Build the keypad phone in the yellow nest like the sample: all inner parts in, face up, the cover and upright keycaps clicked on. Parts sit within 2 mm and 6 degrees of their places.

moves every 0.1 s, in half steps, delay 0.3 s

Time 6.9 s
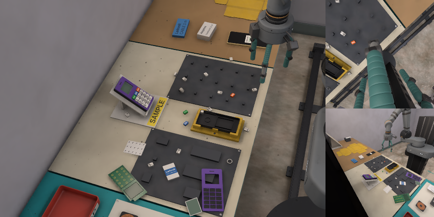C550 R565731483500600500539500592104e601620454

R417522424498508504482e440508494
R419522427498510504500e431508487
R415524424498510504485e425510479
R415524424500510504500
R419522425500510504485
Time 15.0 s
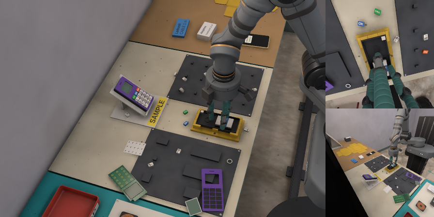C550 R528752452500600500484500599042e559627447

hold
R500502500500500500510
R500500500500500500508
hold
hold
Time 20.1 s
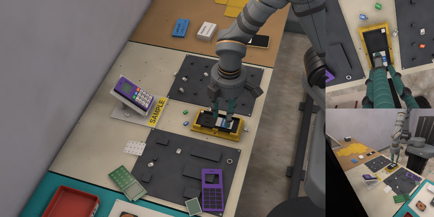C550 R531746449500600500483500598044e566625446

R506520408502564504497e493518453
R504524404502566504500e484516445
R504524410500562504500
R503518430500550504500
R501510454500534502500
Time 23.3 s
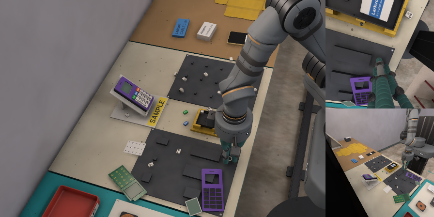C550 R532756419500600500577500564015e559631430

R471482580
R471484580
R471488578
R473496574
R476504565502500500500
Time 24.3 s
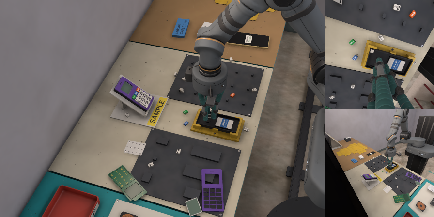C550 R519749455501600499577500564015e558632450

hold
R500506498
R500510498
R500514498498500500500
R500516498
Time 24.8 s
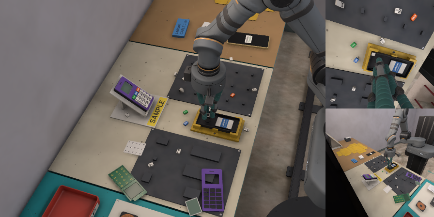C550 R518750456501600500577499564015e557632451

R500514498
R500508498
hold
hold
hold
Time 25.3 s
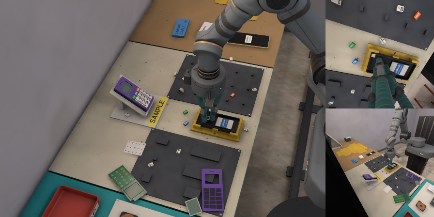C550 R518753455501600499577500564015e555634451

R500502500
hold
R500502500
R500502500500500500510
R500500500500500500506
hold
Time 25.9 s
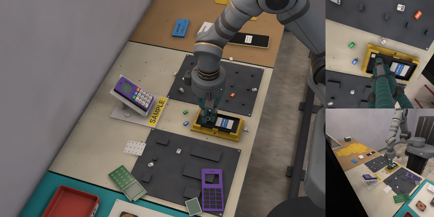C550 R518754455501600499577500564015e554634451

hold
hold
R500490500
R500480500
R500476500502500502500
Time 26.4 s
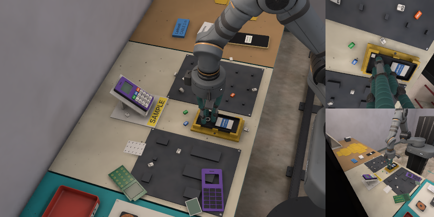C550 R518754455501600499577500564021e554634451

R500476500
R500484500
hold
hold
R498504500502500500496
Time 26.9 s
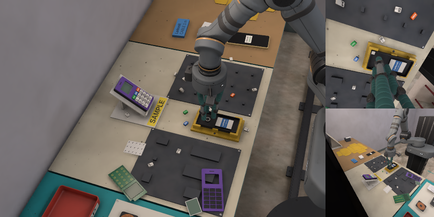C550 R518748455500600499577500564021e558632450

R500506500502500500487
R500508498500500500500
R500512498500500500484
R502514500
R502512500
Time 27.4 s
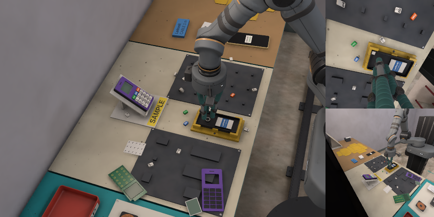C550 R518749455500600500577500564012e557632450

R500510500
R500510500
R500508500
R500506500
R500502500
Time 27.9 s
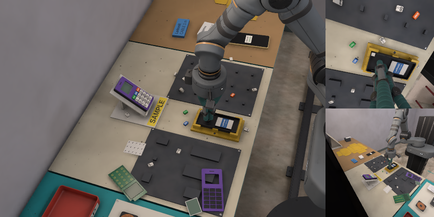C550 R518752455500600500577500564002e556633450

hold
hold
R500500502
R500500504
hold
R500500502
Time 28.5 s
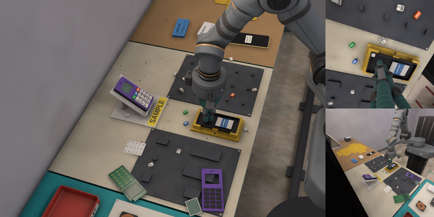C550 R518753455500600500577500564002e555633450

R500500502
R500496502
R500492500500500500510
R500488500500500500507
R500488500500500500516
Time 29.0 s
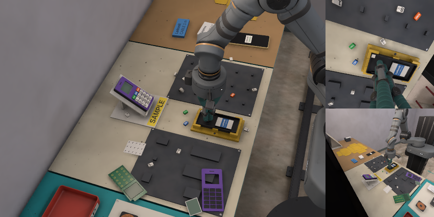C550 R518753456500600500577500564002e555634450

R500490500
R500490500500500500520
R500490500
R500492500500500500516
R500492500
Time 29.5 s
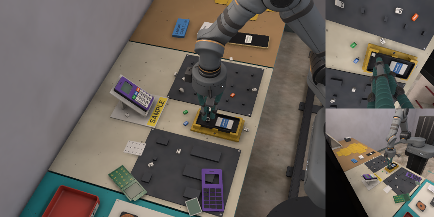C550 R518750456500600500577500564020e557632450

R500492500500500500511
hold
R500498500
R500498500
hold
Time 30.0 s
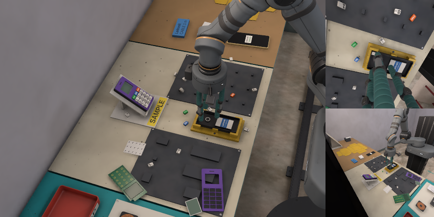C550 R518748456500600500577500564044e558631450

hold
hold
R494496496500496500500
R487494489500488500508
R468494472500470500500
R449500457498450500518
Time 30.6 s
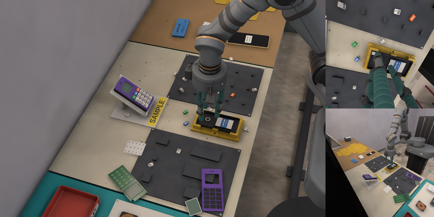C550 R518748456500600500576500564044e558631450

R432506441500436500500
R424510435500428500516e448530467
R422510433500424502500e444532464
R422510435500422502515
R420510433500422502500
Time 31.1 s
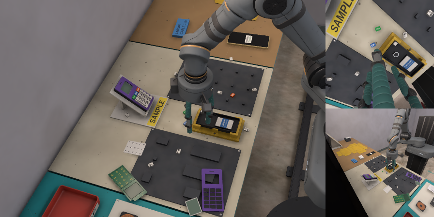C550 R506748445500600500544500590063e551633445

R420512431500422502513
R420510433500424504500
R420510435500424504505
R420510435500424504500
R420512433500424504500
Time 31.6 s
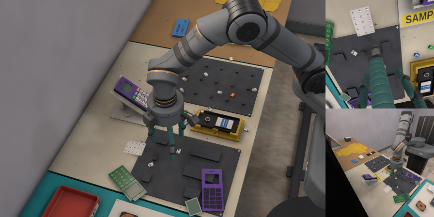C550 R485750427500600499473501596088e534642434

R424510435500424504500
R428510439500428504500
R443508452500446504500
R462506467500464504500
R483502487500482502500
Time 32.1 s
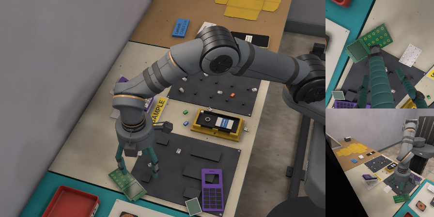C550 R464753409499600497417501556089e518653422

hold
R500500500500500502500
hold
hold
R500506500
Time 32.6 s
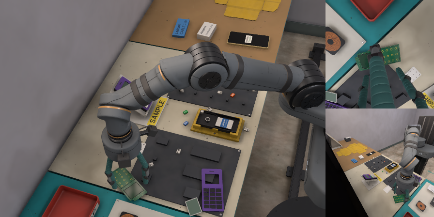C550 R457754404499600497407500536089e512659416

R500514500
R500522498500500498500
R500522498
R500518498
R500510500
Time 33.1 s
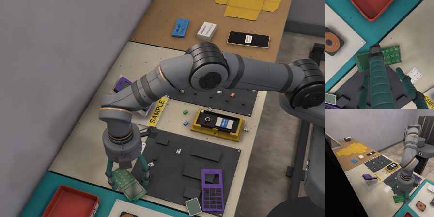C550 R457756404498600497407499536089e512659416

hold
R500500500500500500484
hold
hold
hold
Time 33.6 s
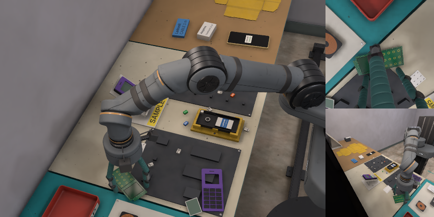C550 R457759403499600497407500536089e511662415

hold
hold
hold
R498494500
R498486502500502502500
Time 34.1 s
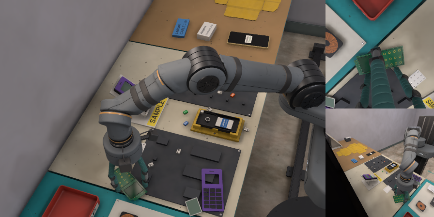C550 R457759403500600497407501536077e511662415

R510474507500510500500
R525470516500524498500
R544474531500548498500
R563484546500568498500e550460539
R575490551498578496500
R577490553498582496500
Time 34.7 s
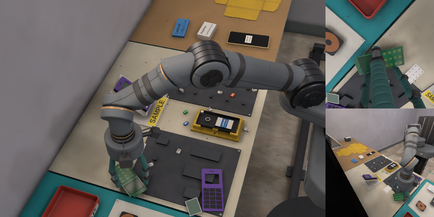C550 R459754405499600497410500544077e514657417

R575492551498582496500
R577492551500582496500
R577492553500582496500
R577492553498584496500
R577492553498584496500
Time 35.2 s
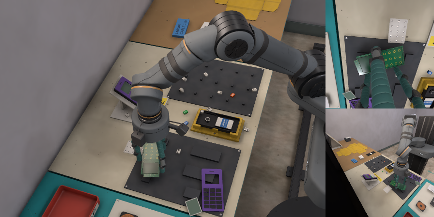C550 R478751418499600498460502591077e528646428

R577492553500582496500
R577492553500582496500
R577494553500584496500
R577498553500584496500
R577500553500582496500e554482532
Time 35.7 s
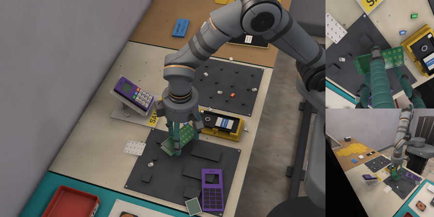C550 R499749432499600498535502594077e543636437

R573502551502578498500e558490530
R567502544502572498500e549488523
R548504531500552498500
R525508518500530498500
R509506509500514498500
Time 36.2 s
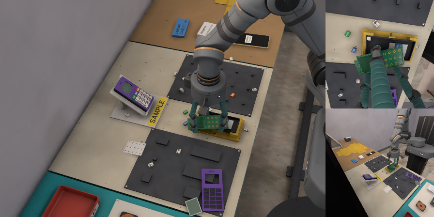C550 R519748446500600499590500543077e559631446

hold
hold
hold
R498502498502500504500
R496502494501500508500
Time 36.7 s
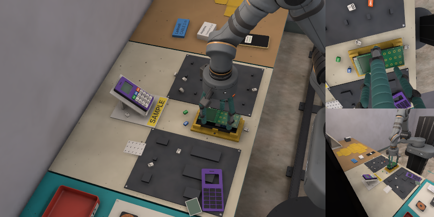C550 R526749451501600499599499517077e563630449

R495504492503500512500
R494508494501500510500
R496508496500500506500
R500506500500500502500
R500502500
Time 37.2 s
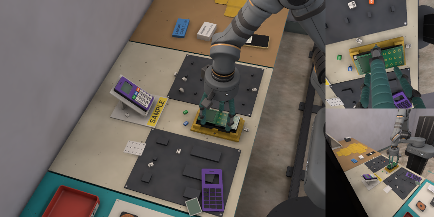C550 R525750450496600501599504517077e564629448

hold
R502502500
hold
R504502500502500500500
R502504500504500500500
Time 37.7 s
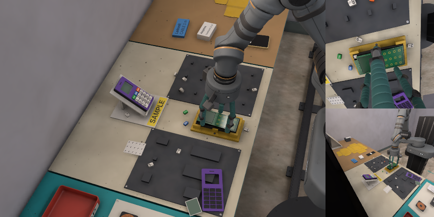C550 R525751450493600501598506517077e564629447

hold
R500502500502500500510
R500502500500500500508
hold
hold
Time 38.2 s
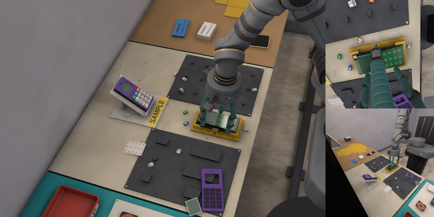C550 R525751450494600503598506517077e564629447

hold
R500494500
R500490500498500496500
R502488500497500492500
R500490500495500490500
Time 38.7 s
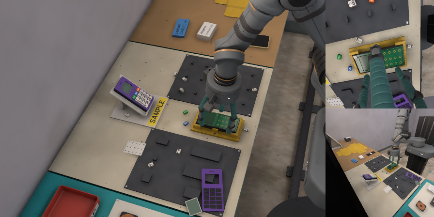C550 R525751450494600503598506517085e564630446

R500494500497500492500
hold
hold
hold
R502500500500500500495
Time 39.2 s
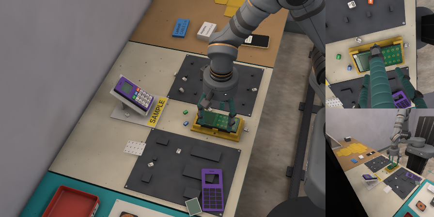C550 R526749450500600500599500517085e563629447

R502500502500500500483
R502500504
R502502506500500500476
hold
R502502504500500500480
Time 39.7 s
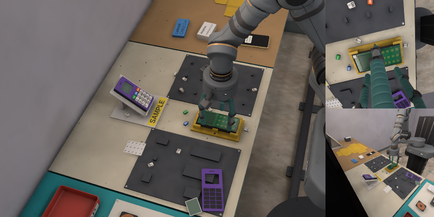C550 R526749450500600500599500517076e563629447

R502502506
R502502506500500500479
R502502506
R502502506500500500487
R502502504
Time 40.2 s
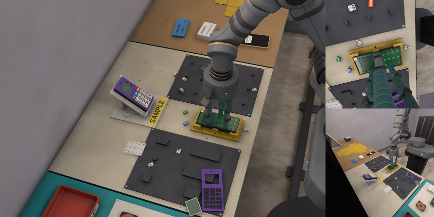C550 R526749451500600500599500517041e563630448

R500504502
R500508502
R500510500
R500508500
R500506500
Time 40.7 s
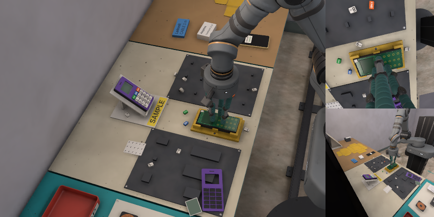C550 R527750452500600500599500517024e563630449

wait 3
R498504500
hold
R496504500500498500500
hold
R496504502
R496502502
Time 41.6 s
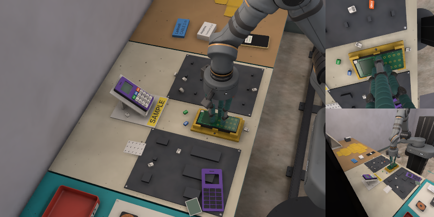C550 R526751452500600500599500517024e562631449

R496500500
R498496500500498500500
R500492500500498500506
R500486500
R500482500500500500516
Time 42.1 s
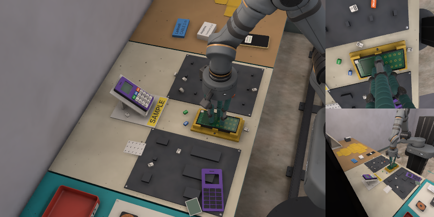C550 R526752453500600500598500518024e561631449

R500482500
R500484500500500500508
R500488500
R500492500
hold
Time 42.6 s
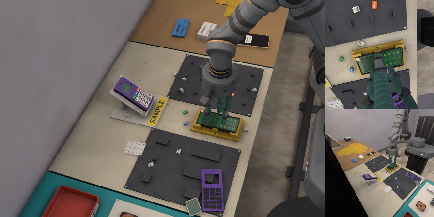C550 R525748453500600500598500519040e563629449

hold
hold
R499496492
R493492480502500500505
R483496451504498500500
R475502422506496500509
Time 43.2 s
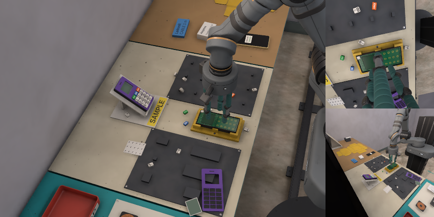C550 R525746453500600500598500519044e564628449

R468508402508496501500
R465512393508496499514
R463512391508496499500
R465512391508496501516
R465512389508496501500e463528425
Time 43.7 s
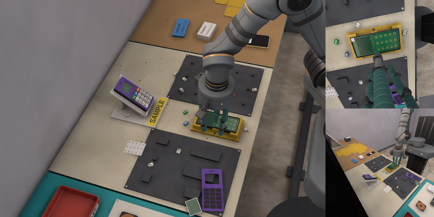C550 R521746437500600504598499521044e560628439

R465512391506496500500e461532425
R465514393506494500500e459528421
R465514393506494500500
R465512391508496501500
R467510398508496501500
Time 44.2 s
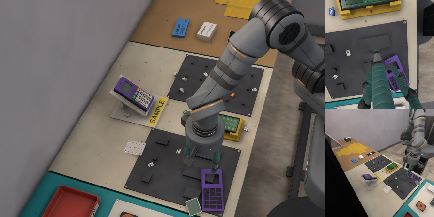C550 R511749408500599513597496524063e547634418

R473510420506496500500
R481508449
R492502475
R498500494
hold
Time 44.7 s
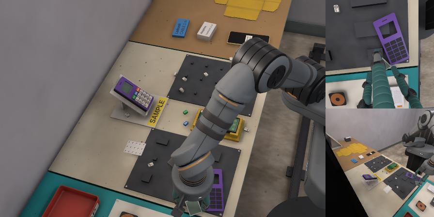C550 R502753381501598520596494528063e537643396

hold
R498506502
R498514504
R498520506
R498522506
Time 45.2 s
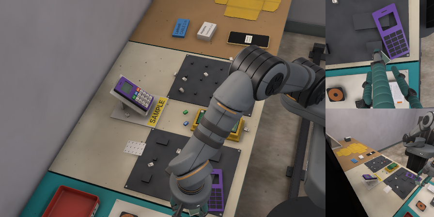C550 R501753378500598520596494528063e536644394

R500516504
R500510502
hold
R500502500500500500486
hold
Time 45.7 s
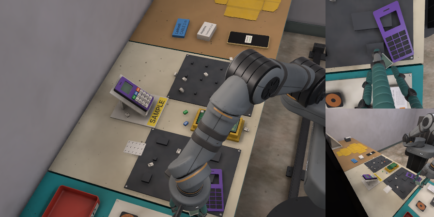C550 R501758380500598520596494528063e534646393

hold
hold
hold
hold
R496500498
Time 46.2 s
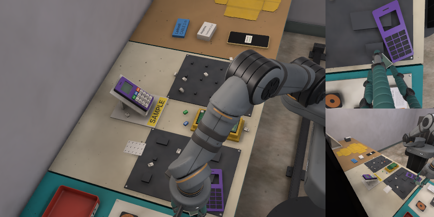C550 R501758380500598520596494528053e534646393

R496494498500498500507
R498486502
R503476512498490498500
R508472527498476496500
R515476549497456490500
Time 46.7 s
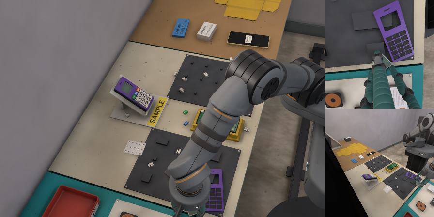C550 R500757379500598520596494529052e534646393

R520486569495436486500
R521492582493426484500
R523494584491422483500
R522494586491420485500
R524494586491420485500
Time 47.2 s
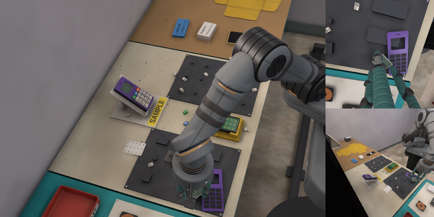C550 R504752392501599516577489563052e538640403

R524494586493420488500
R522494586493420489500
R522494586491420489500
R522494586491418489500
R522494586491418491500
